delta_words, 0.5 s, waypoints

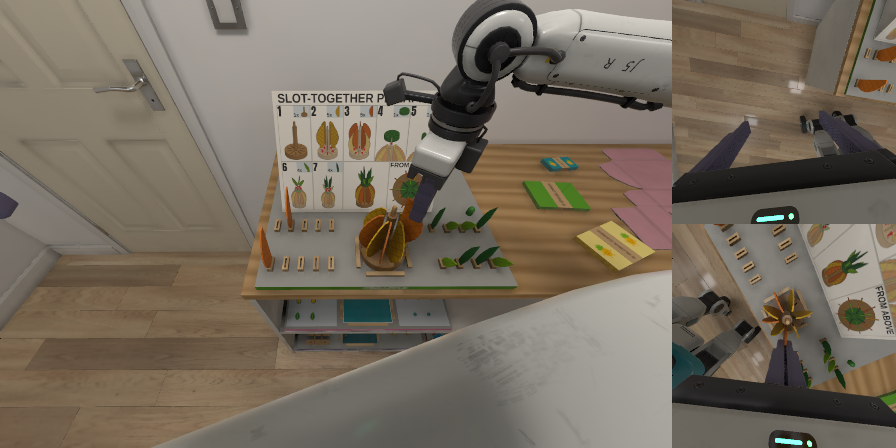R 151 331 283, 0 100 -1, 58 0 81, 2. L -452 201 162, 0 100 0, 95 0 31, 128. Base. Head -18 52. Camera 531, 0 79 61, 100 0 0

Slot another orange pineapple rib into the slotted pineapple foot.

R down 42 cw 1 close 2 L left 1 away 1 B500500500 E501500
